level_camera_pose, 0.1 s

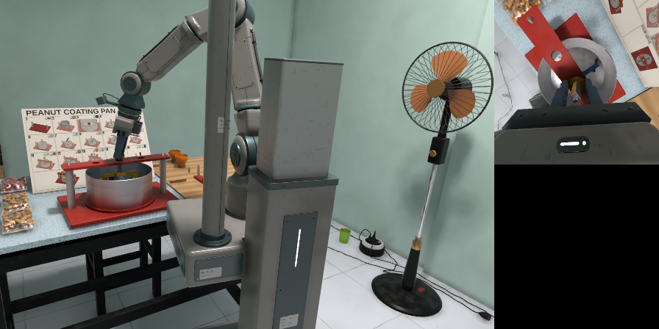R -381 314 1072, -25 97 -2, -9 0 100, 33. Base. Camera 489, 2 29 96, 100 -7 0
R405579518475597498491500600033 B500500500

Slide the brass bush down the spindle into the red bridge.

R405580518475597498491500600000
